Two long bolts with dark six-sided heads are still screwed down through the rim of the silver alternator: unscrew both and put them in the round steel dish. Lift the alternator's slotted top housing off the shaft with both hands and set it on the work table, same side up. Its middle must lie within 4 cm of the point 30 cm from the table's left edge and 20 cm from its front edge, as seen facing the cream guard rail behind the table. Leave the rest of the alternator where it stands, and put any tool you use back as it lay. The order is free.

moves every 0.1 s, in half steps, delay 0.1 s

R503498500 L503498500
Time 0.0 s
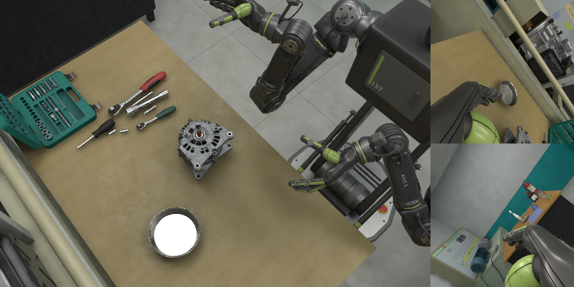C562 R497681441401492485485500599096t515488623i521606624m504606625r487607622l472604602e539760430 L550734360410521539528458586096t515512623i521394624m504394625r487393622l472396602e636770329

R503502500 L503504500
R503516500e500518500 L502516501e500518500
R504532501e498534499 L502532501e497534500
R502544501e502548501 L502544501e502546501
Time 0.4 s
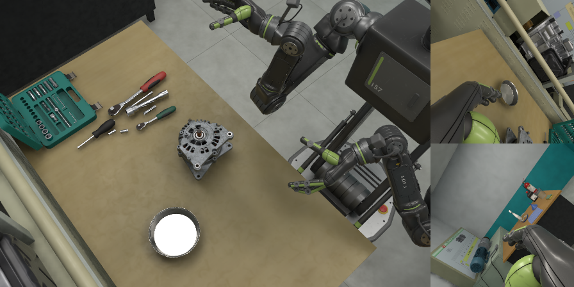C562 R497685441401493485485500599096t515488623i521606624m504606625r487607622l472604602e540764430 L550739360410521539527458586096t515512623i521394624m504394625r487393622l472396602e637774329

R502548501e506552505 L503548500e509546502
R503546500e505548504 L503546500e507546501
R503540500e500542500 L503540500e500542500
R503538500e498540499 L503538500e498540499
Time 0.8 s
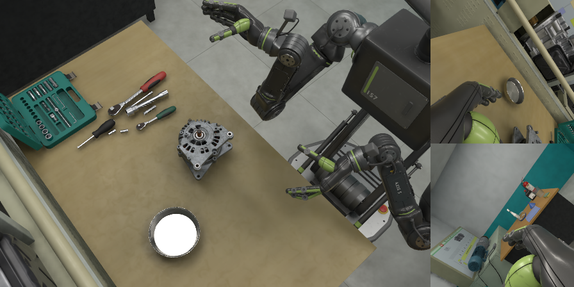C562 R497695441401492485485500599096t515488623i521606624m504606625r487607622l472604602e540775431 L550749360410521539528458586096t515512623i521394624m504394625r487393622l472396602e638784329

R502538501e498540499 L502538501e498542499
R502532501e494534495 L502532501e493538499
R503516500e491518492 L502518501e488526498
R503504500 Le491510498
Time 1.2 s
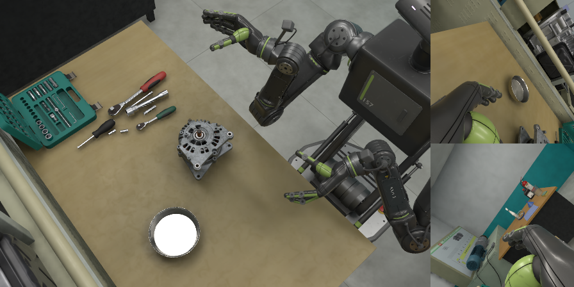C562 R497702441401492485485500599096t515488623i521606624m504606625r487607622l472604602e539781430 L550756360410521539527458586096t515512623i521394624m504394625r487393622l472396602e636791329

hold
L503498500
hold
hold
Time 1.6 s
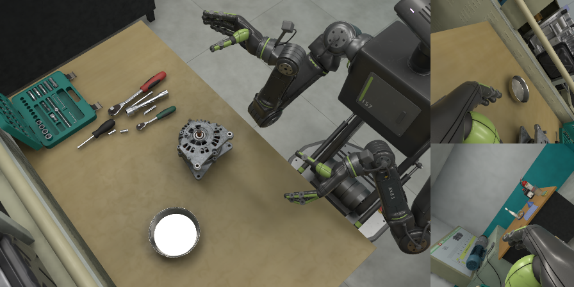C562 R497702441401492485485500599096t515488623i521606624m504606625r487607622l472604602e539781430 L550755360410521539528458586096t515512623i521394624m504394625r487393622l472396602e636791328

hold
Ri501500500r500489501l500498501
Ri502500500m501500500r500458494l502476507
Ri502500500m502500500r502437467l506446496
Rm502500500r503450448l507439468
Rl505462455
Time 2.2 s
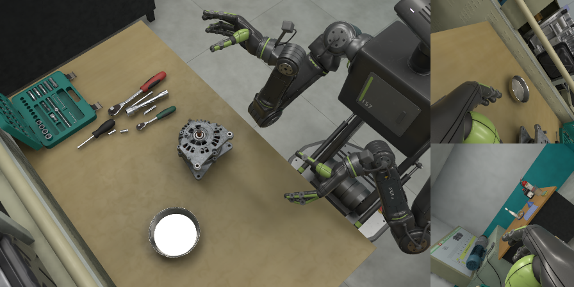C562 R497702441401492485485500599096t515488623i523605624m505606625r488550602l476562605e539781430 L550756360410521539527458586096t515512623i521394624m504394625r487393622l472396602e636791329

Rl501489465
Rl500500486
Rr500501495l501500495
Rl501501497
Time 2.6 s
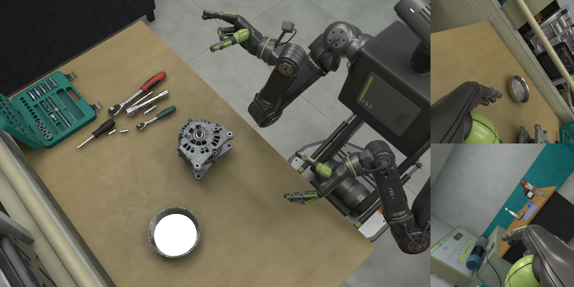C562 R497702441401492485485500599096t515488623i523606624m506606625r490539570l478538563e539781430 L550756360410521539527458586096t515512623i521394624m504394625r487393622l472396602e636791329

Rl500501497 Li501500500r500511501l500502501
Rl500501499 Li502500500m501500500r500542494l502524507
Li502500500m502500500r502563467l506554496
Lr503550448l507561468
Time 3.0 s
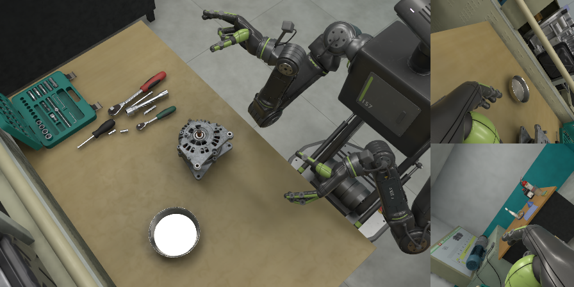C562 R497702441401492485485500599096t515488623i523606624m506606625r490541566l479539560e539781430 L550756360410521539527458586096t515512623i523395624m505394625r487424620l473411608e636791329

Ll505538455
Ll501511465
Ll500500486
Rt500501500i501499500m500499500 Lt500499500i501501500m500501500r500500495l500499494
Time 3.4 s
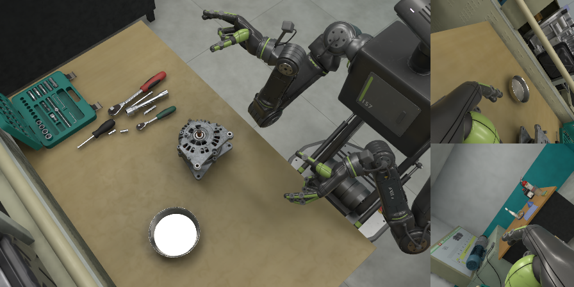C562 R497702441401492485485500599096t515488623i523606624m506606625r490541566l479539560e539781430 L550756360410521539527458586096t515512623i523394624m506394625r490460571l478462564e636791329

R480514496504498488500t500512501i500485501m500488500 L501488496497498500500t500488501i500515501m500512500
R443540487512494469500i500485501 L502474488493498499500i500515501
R419560483518492456500t500514501i500487500m500488500e496498507 L501464483490496500500t500486501i500513500m500512500
R411566482519492451500t500511500i500489500m500488500e491494508 L501462480487496500500t500488500i500511500m500512500
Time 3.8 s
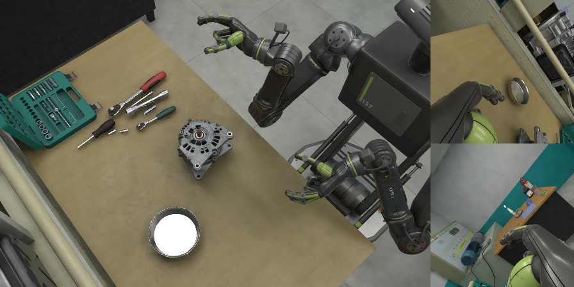C562 R489709439402508482482497598079t515499624i523591625m506595625r490541566l479539560e539782431 L550752359410522537526460588080t515501624i523409625m506405625r490460566l479461560e632789327

R415564484520492450500t500512500i500488500m500488500e485486506 L502460481487496500500t500487500i500512500m500512500
R420562484519490451500t500512500i500488500m500488500e480482502 L504460483487496500500t500488500i500512500m500512500
R432560488519490451500t500511500i500495500m500488500e479478501 L504460483489494501500t500489500i500505500m501512500
R443558494519492451500t500509500i500495500m500495500e477476502 L505460484490494500500t500492500i500505500m501505500
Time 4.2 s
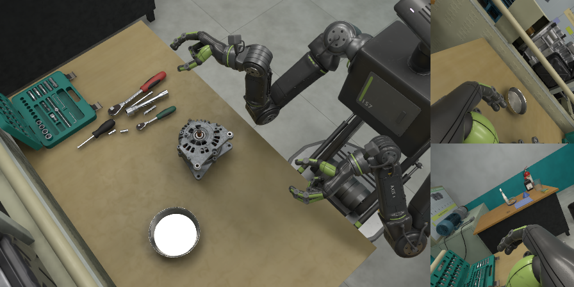C562 R471725436413545480473491596051t515513625i523577625m506581625r490541566l479539560e535778432 L550744354409526532523469592050t515486624i523423625m506420625r490460566l479461560e626783324

R449556499520492450500t500502500m500495500e482472490 L508460484490496500500t500498500m500505500
R452556499520490450500t500503500e486472479 L508462484488496498500t500502500i501500500m500501500
R457552499519490451500t500504499i500498499m500496499r500500499l500500499 L510462482487496500500t500492499i500504500m500506499r500499499l500499499
R462546502521492452500t501515497i500492499m500492498r500500497l500500498 L511460483489496501500t500499500i500501500m500501500r500499500e483462476
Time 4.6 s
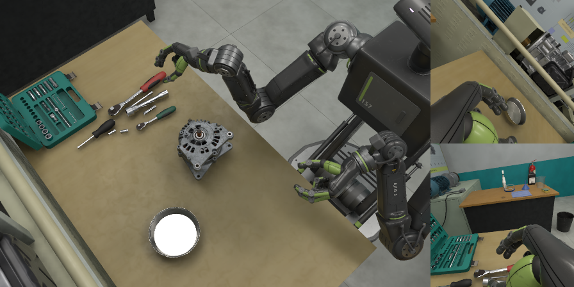C562 R460739435437576484463488592040t515519625i523574625m506574625r490541566l479539560e532772429 L551736350408529526520476595042t515482624i524425625m506425625r490460566l478461560e621776321

R468540510521492452500t500505499i500497500m500497499r500500499l500500499e479460488 L513460485490496500500t501489498i499507499m500506499r500500499e486456473
R474534513519490451500t500496501i500502501m500502501r500500501l500500501e481456479 L513462485490496500500t500502500i500499500m500499500r500500501l501500501e488458477
R478530511519490451500e481452479 L513462485490496500500e496438458
R480530512521492452500e480452486 L514462486490496500500e511410436
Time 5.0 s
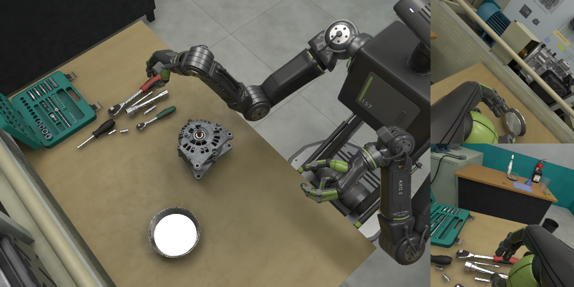C562 R454748438470595494453491588033t515524624i523572625m506572625r490540566l479539559e527763426 L553728347407531522517483597033t515476624i523429625m506429625r490460566l479461560e618765314

R484542510516492461500e492470488 L515462484488496498500e521402437
R489562507512494473500e502500494 L517462485488496498500e523412449
R495586503507496485500 L519462487490496500500r500500499e520418462
R499602502e523558516 L519462487490496500500e522428469
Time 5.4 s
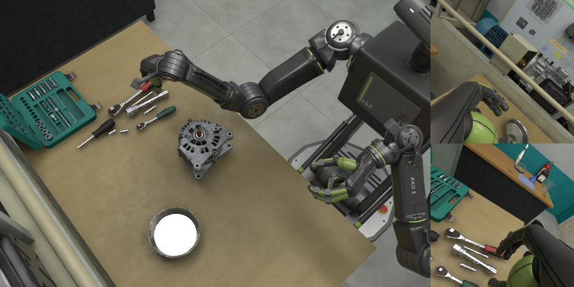C562 R452760440496600504447495584038t515520624i523573626m506573625r490541566l479539560e527762425 L556720343407533516514491599038t515479624i524427625m507427625r490460567l479461560e622745302

R500610500e529564518 L519464487490496500500e523436475
R502612501 L517464485488496498500e521442481
R503584500 L513472490490498500500e516458490
R503536500
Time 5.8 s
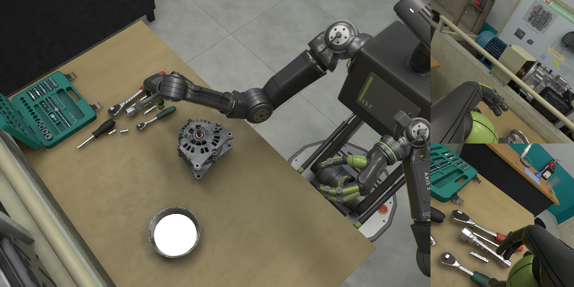C562 R451784441497600504446495584038t515520624i523573626m506573625r490541566l479539560e533774429 L559713340407534510510499599038t515480624i524427625m507427625r490460566l479461560e626733298

R501504498500500500500
L503498500
hold
Re503498484
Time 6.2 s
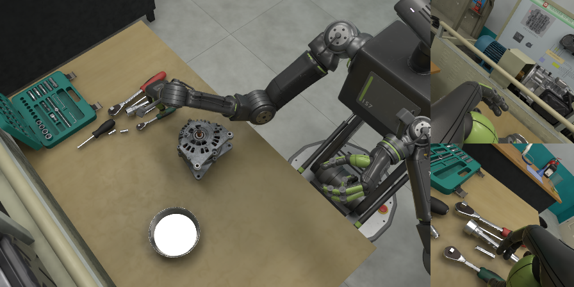C562 R451787440497600504446495584038t515520624i523573626m506573625r490541566l479539560e534774429 L559712340407534510511500599038t515480624i524427625m507427625r490460566l479461560e627733298

R503494500e509492461
Re513482446
Re517476444
R501498498e516472446
